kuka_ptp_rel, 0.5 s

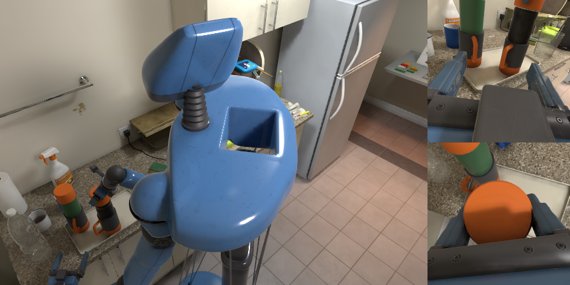R joints -21 2 126 -18 -96 -154, 508 -127 1116, 57 -12 -81, -22 -98 -1, 81. L joints 16 17 55 88 -96 -108, 532 114 1022, 17 -99 0, -99 -17 0, 94. Torso joints 827. Base. Camera -125 657 2167, 12 -75 -65, -99 -15 0

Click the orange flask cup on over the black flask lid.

R: PTP_REL {A1 0.03, A2 -0.48, A3 -1.57, A4 0.08, A5 1.89, A6 0.58}
R: GRIP(71.0)
L: PTP_REL {A1 -0.02, A2 0.29, A3 -0.53, A4 -0.02, A5 0.03, A6 -0.17}
